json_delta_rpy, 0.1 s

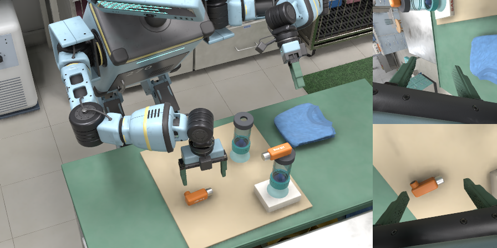R 603 -68 89, 5 5 -100, 24 97 6, 104. L 538 281 249, 76 -10 -65, -56 40 -72, 68. Base. Camera 1535 -617 1446, -61 32 -73, 46 89 1

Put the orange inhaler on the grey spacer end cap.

{"right": {"position": {"x": 3.4, "y": -6.1, "z": -4.4}, "rotation": {"roll": -0.7, "pitch": 0.9, "yaw": 3.3}}}
